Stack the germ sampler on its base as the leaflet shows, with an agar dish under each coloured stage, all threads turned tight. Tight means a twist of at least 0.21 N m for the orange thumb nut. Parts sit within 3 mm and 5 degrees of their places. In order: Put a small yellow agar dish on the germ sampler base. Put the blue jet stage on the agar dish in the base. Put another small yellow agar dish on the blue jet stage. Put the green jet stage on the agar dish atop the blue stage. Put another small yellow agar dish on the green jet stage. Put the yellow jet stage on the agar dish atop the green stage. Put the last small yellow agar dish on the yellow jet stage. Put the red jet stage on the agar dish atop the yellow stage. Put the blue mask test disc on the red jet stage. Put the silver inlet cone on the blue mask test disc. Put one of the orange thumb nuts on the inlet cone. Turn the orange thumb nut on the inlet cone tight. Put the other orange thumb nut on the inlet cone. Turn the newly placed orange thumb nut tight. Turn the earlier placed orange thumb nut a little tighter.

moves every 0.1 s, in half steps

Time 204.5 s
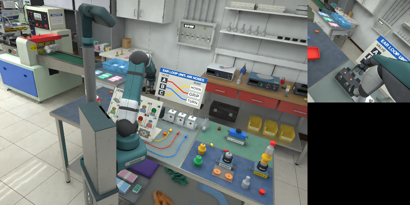C527 R505665615493600503533499595044t515518624i524576625m507577625e483574507

R616520487499524502500
R615520486500522500500
R615522486502522501500
R615520486502522501500
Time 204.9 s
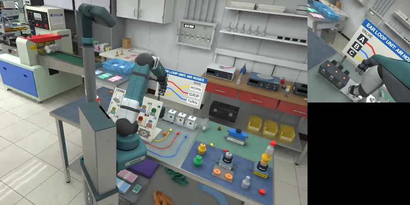C527 R528669613492600505548500588044t515518624i524576625m507577625e491577510

R615522485502522501500
R615520486502522501500
R613520486502522501500
R613520486502520501500
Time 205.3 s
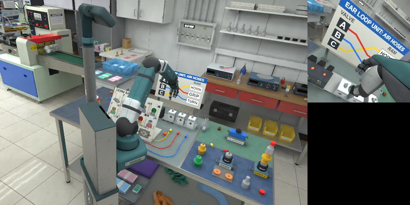C527 R550674611492599507561500579044t515518624i524576625m507577625e500581513

R613522486502520501500
R613522486502520501500
R613522486502518501500
R613520486502518501500
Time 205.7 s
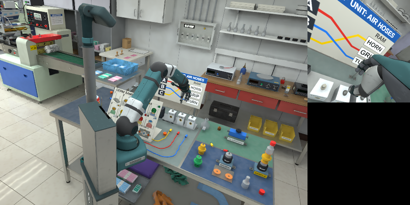C527 R573678608492599508571500570044t515518624i524576625m507577625e510589516

R614520484502518501500
R613520486503518499500
R611522485503516499500
R611520485502516501500
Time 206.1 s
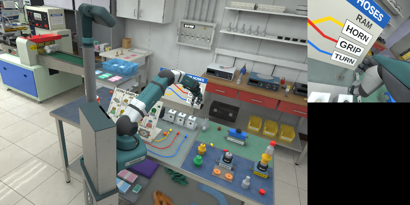C527 R596683606492599510580500561044t515518624i524576625m507577625e521599519

R611522485502516501500
R610522486503516499500
R606528486503514499500
R581554490503510499500
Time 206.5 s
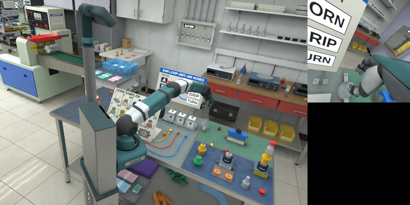C527 R618688603492599512586501552044t515518624i524576625m507577625e533617521

R556580492501506498500
R526580497501504498500
R510562498
R501534498
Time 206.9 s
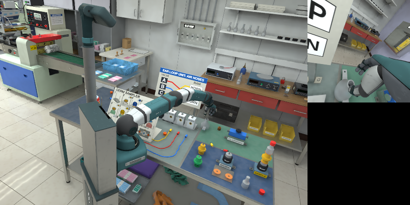C527 R623703603493599513587500550044t515518624i524576625m507577625e538632522

hold
R500502500500500500500
hold
hold
